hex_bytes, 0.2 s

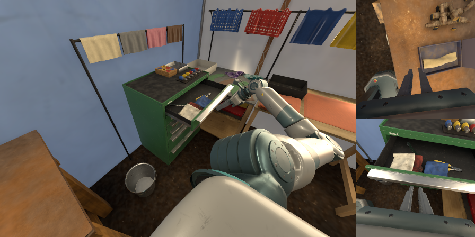R 277 501 665, -48 79 37, 61 0 79, 18. L -639 372 -255, -16 98 13, -77 -21 60, 20. Base. Head -52 42. Camera 592, 0 67 74, 100 0 0

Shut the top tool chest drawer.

7BF80589F807838802DCB800800800800800800D81800800800800800
